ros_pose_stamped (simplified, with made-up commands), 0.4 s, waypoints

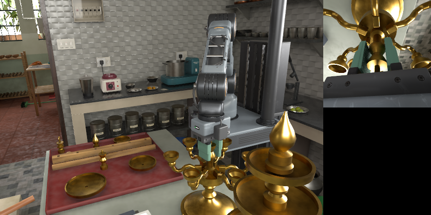R 380 408 190, 0 1 -100, -98 -19 0, 28. Base. Camera 727 946 528, -34 -89 -31, -93 37 -3
pose: {position: {x: 0.3796, y: 0.4080, z: 0.1896}, orientation: {x: -0.772, y: 0.636, z: 0.000, w: 0.003}}
gripper: {position: 0.0282}
base: {forward: 0.0000, left: 0.0000, turn_left: 0.000}

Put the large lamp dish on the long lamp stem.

pose: {position: {x: 0.3786, y: 0.4075, z: 0.1894}, orientation: {x: -0.770, y: 0.637, z: 0.001, w: 0.003}}
gripper: {position: 0.0384}
